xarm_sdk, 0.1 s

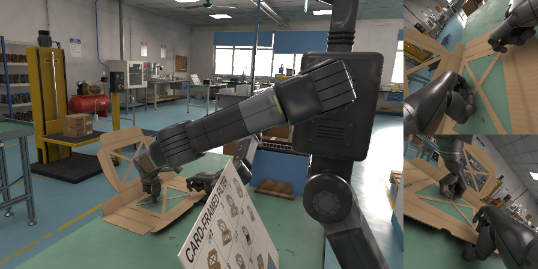R 420 -65 12, 39 -8 -92, 90 -20 40, 27, tips 16 18 107, 16 76 107, 6 44 74, -10 40 66, -22 39 60. L 545 16 -4, 0 -1 -100, -44 90 -1, 0, tips 18 -39 105, 20 -50 106, 7 -44 65, -10 -40 58, -21 -40 53. Base. Camera -7 856 502, 40 -89 -23, -91 -41 4
right.set_servo_cartesian([420.2, -64.7, 12.5, 156.6, 0.0, 77.6])
right.set_gripper_position(243)
right.move_thumb(15.8, 17.7, 106.6)
right.move_index(16.1, 76.3, 107.3)
right.move_middle(6.1, 43.8, 74.4)
right.move_ring(-9.6, 40.0, 66.1)
right.move_little(-21.6, 39.0, 59.8)
left.set_servo_cartesian([545.1, 16.5, -4.2, -179.4, -0.3, -154.0])
left.set_gripper_position(0)
left.move_thumb(18.2, -39.1, 105.0)
left.move_index(20.1, -49.8, 105.6)
left.move_middle(6.7, -43.6, 65.1)
left.move_ring(-10.1, -40.4, 58.3)
left.move_little(-21.3, -40.0, 52.8)
base.move(0.0, 0.0, 0.0)

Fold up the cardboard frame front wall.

right.set_servo_cartesian([425.3, -65.1, 17.3, 160.9, 0.1, 77.6])
right.set_gripper_position(235)
right.move_thumb(15.5, 17.9, 105.3)
right.move_index(15.9, 76.4, 107.3)
right.move_middle(6.1, 43.4, 74.3)
right.move_ring(-10.1, 40.0, 66.2)
right.move_little(-21.0, 38.9, 59.8)
left.set_servo_cartesian([541.9, 19.0, -14.5, -180.1, -0.3, -154.0])
left.set_gripper_position(3)
left.move_thumb(18.7, -44.1, 103.7)
left.move_index(20.3, -46.4, 105.4)
left.move_middle(6.7, -44.6, 63.1)
left.move_ring(-10.0, -41.3, 56.8)
left.move_little(-21.0, -40.5, 52.1)
base.move(0.1, 0.0, 0.0)
